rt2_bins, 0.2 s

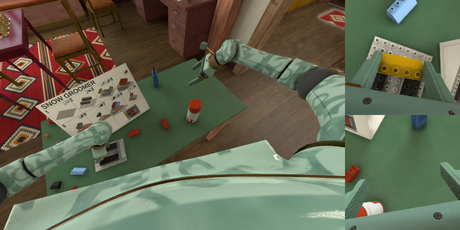R 567 -235 224, 30 57 -76, 89 -46 0, 110. L 314 322 71, -12 51 -85, 97 24 1, 62. Base. Camera 113 -15 685, 47 -11 -88, -23 -97 0

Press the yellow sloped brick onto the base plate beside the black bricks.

0 128 128 128 128 128 128 0 129 143 124 137 130 107 133 128 128 128
